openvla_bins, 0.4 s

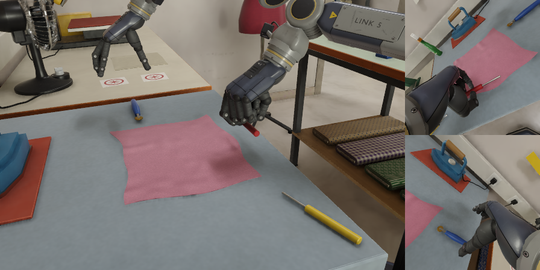R -199 -168 838, 4 89 45, -95 18 -27, 96, tips 15 -12 123, 21 106 124, 4 106 125, -13 107 122, -28 104 102. L 85 -17 672, 4 89 45, 95 -17 25, 0, tips 18 -35 106, 19 -56 108, 6 -45 65, -10 -42 58, -21 -41 53. Camera 346, -4 -89 -45

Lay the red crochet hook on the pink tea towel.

128 128 128 128 128 128 255 128 128 128 128 128 128 128 128 128 128 128 128 128 128 128 63 130 126 128 127 127 0 128 128 128 128 128 128 128 128 128 128 128 128 128 128 128
